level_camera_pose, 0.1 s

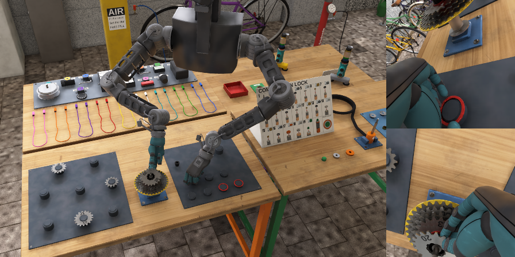R -158 1177 1103, -5 30 -95, -1 95 30, 0, tips 15 40 123, 23 52 125, 6 52 125, -10 43 56. L 24 1293 1134, 0 100 -1, 67 1 75, 27, tips 16 -18 107, 16 -75 108, 6 -44 74, -10 -40 66. Base. Camera 1303, 1 65 76, 100 -2 0
R461794526495530405499595530000t500500500i500500500m500500500r500500500 L506823533500600499567501575027t500500500i500500500m500500500r500500500 B500500500

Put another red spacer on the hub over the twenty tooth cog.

R461795527495530405499595530000t501517493i499493497m499494497r500499501 L506824533500600499566501575020t501495499i501505500m500500499
